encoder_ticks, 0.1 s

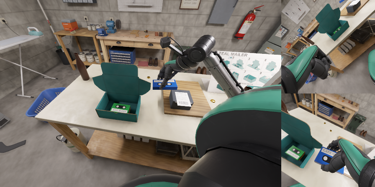R joints -5 52 28 139 55 -99 64, 373 -325 1144, 10 35 -93, 83 -55 -11, 64, tips 15 8 124, 21 87 125, 4 87 125, -12 88 121, -28 86 109. L joints -11 50 30 136 86 -87 -21, 330 268 1121, 6 -7 -100, -64 76 -9, 0, tips 21 -44 80, 17 -48 125, 6 -43 74, -10 -40 66, -23 -38 59. Torso joints 375. Base. Head -30 42. Camera 82 -42 1438, 63 -37 -68, -50 -87 1
1990,2642,2363,3628,2669,925,2781,64,15,8,124,21,87,125,4,87,125,-12,88,121,-28,86,109,1924,2613,2395,3597,3023,1054,1808,0,21,-44,80,17,-48,125,6,-43,74,-10,-40,66,-23,-38,59,375,0,0,2048,1706,2526

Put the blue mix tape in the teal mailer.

2055,2667,2241,3642,2672,977,2801,49,15,38,120,21,70,124,4,76,124,-11,86,121,-28,83,110,1924,2613,2395,3596,3023,1054,1808,0,22,-44,80,18,-48,124,6,-44,75,-10,-40,66,-23,-38,59,375,0,0,2048,1706,2526
